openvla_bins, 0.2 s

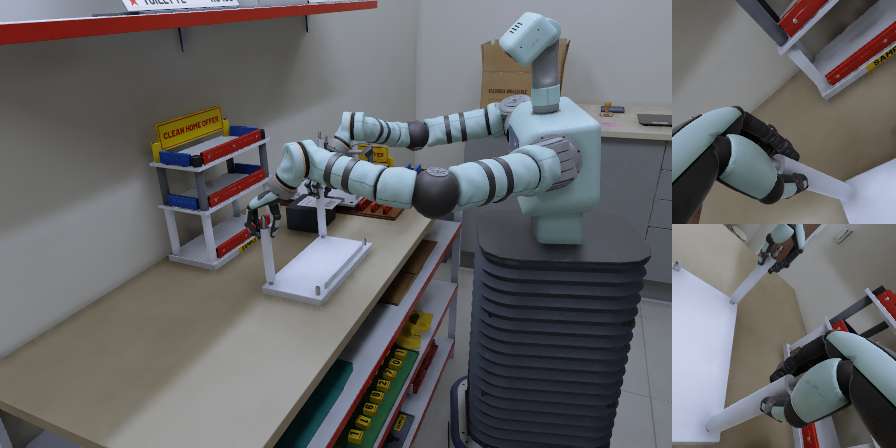R -41 -81 1360, -8 93 34, -82 13 -55, 15, tips 13 25 104, 18 51 105, 3 54 105. L -159 20 1146, 3 92 40, 98 4 -18, 14, tips 13 -24 104, 18 -49 105, 3 -52 106. Base. Camera 1507, -5 -91 -40

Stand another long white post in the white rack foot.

128 132 129 128 128 128 0 128 128 128 128 128 128 128 128 128 128 131 129 128 128 128 0 128 128 128 128 128 128 128 128 128 128 128 128
